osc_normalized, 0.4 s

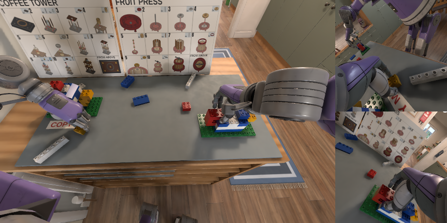R 431 -80 93, 0 1 -100, 96 28 0, 41, tips 15 18 124, 23 75 125, 6 75 125, -10 41 63. L 290 374 25, 0 0 -100, 7 100 0, 16, tips 15 -25 124, 16 -70 125, 6 -44 74, -10 -40 66. Base. Head 15 55. Camera 159 19 434, 55 15 -82, 26 -96 0

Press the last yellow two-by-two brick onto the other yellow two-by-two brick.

[0.000, -0.003, 0.094, 0.000, 0.000, 0.000, 0.02, -0.001, -0.009, 0.000, 0.000, 0.016, 0.000, 0.000, 0.016, 0.000, 0.000, -0.003, 0.006, 0.007, -0.012, 0.070, 0.000, 0.000, 0.007, 1.00, 0.004, -0.085, -0.026, 0.009, 0.090, -0.026, 0.001, -0.001, -0.029, 0.000, 0.003, -0.031, 0.000, 0.000, 0.000, 0.000, 0.000]
